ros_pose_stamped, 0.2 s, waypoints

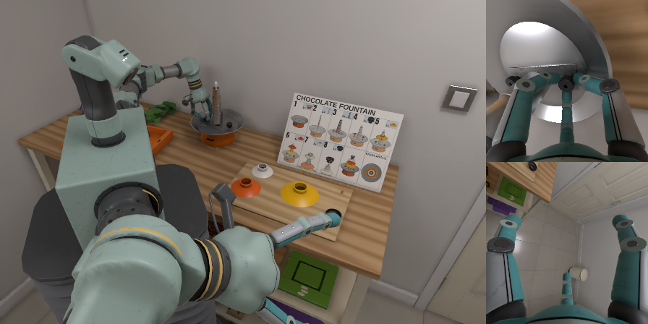R 258 -403 447, 80 19 -57, 46 -81 36, 142, tips 0 -82 147, 71 41 147, -71 41 147. L 372 680 96, 19 -18 -96, -89 37 -25, 24, tips 0 20 147, 18 -10 147, -17 -10 147. Camera 103 -636 820, 26 76 -59, 95 -32 0
right_pose: {position: {x: 0.2582, y: -0.4033, z: 0.4466}, orientation: {x: 0.833, y: 0.303, z: 0.459, w: 0.051}}
right_gripper: {position: 0.1421}
right_thumb: {thumb_x: 0.0000, thumb_y: -0.0818, thumb_z: 0.1467}
right_index: {index_x: 0.0707, index_y: 0.0407, index_z: 0.1467}
right_middle: {middle_x: -0.0707, middle_y: 0.0407, middle_z: 0.1467}
left_pose: {position: {x: 0.3718, y: 0.6801, z: 0.0956}, orientation: {x: -0.545, y: 0.828, z: -0.130, w: 0.032}}
left_gripper: {position: 0.0240}
left_thumb: {thumb_x: 0.0000, thumb_y: 0.0201, thumb_z: 0.1475}
left_index: {index_x: 0.0178, index_y: -0.0103, index_z: 0.1468}
left_middle: {middle_x: -0.0167, middle_y: -0.0098, middle_z: 0.1469}

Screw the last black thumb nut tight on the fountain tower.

right_pose: {position: {x: 0.2583, y: -0.4032, z: 0.4466}, orientation: {x: 0.833, y: 0.303, z: 0.459, w: 0.051}}
left_pose: {position: {x: 0.3720, y: 0.6800, z: 0.0951}, orientation: {x: -0.277, y: 0.952, z: -0.113, w: 0.068}}
left_gripper: {position: 0.0068}
left_thumb: {thumb_x: 0.0000, thumb_y: 0.0091, thumb_z: 0.1415}
left_index: {index_x: 0.0058, index_y: -0.0033, index_z: 0.1398}
left_middle: {middle_x: -0.0047, middle_y: -0.0028, middle_z: 0.1399}
